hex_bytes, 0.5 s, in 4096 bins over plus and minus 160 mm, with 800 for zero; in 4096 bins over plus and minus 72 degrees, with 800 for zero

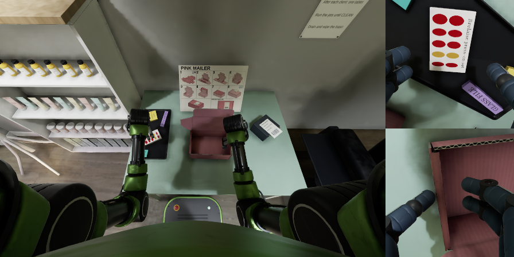R 204 774 333, -18 98 1, -98 -18 2, 29, tips 0 -25 145, 12 21 147, -12 21 147. L -260 757 422, 0 100 0, -48 0 88, 84, tips 0 51 146, 12 -50 146, -12 -49 146. Base. Head 0 60. Camera 861, 0 87 50, 100 0 0

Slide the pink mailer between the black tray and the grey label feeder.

78F6AE82C54F806800C77800800800800800800800800800800800800800800800554800800800800800800800800800800800800800800
